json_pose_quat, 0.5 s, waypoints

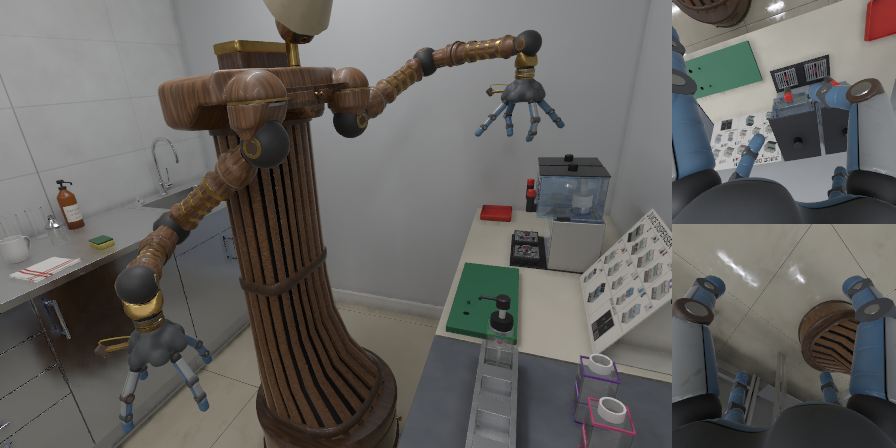R 3 -616 57, 0 0 -100, 0 100 0, 195, tips 0 -110 179, 109 0 179, 0 109 179, -109 0 179. L 623 455 474, 0 0 -100, -56 83 0, 100, tips 0 59 179, 146 0 157, 0 -60 179, -146 0 157. Base. Camera 726 -983 695, -49 80 -36, 87 49 -9
{"right": {"position": [0.003, -0.616, 0.057], "rotation": [0.001, 0.000, -1.000, 0.000], "gripper": 0.195, "thumb": [0.000, -0.110, 0.179], "index": [0.109, 0.000, 0.179], "middle": [0.000, 0.109, 0.179], "ring": [-0.109, 0.000, 0.179]}, "left": {"position": [0.623, 0.455, 0.474], "rotation": [0.001, 0.292, -0.956, -0.001], "gripper": 0.100, "thumb": [0.000, 0.059, 0.179], "index": [0.146, 0.000, 0.157], "middle": [0.000, -0.060, 0.179], "ring": [-0.146, 0.000, 0.157]}, "base": [0.000, 0.000, 0.000]}

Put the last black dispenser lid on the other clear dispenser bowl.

{"done": true}
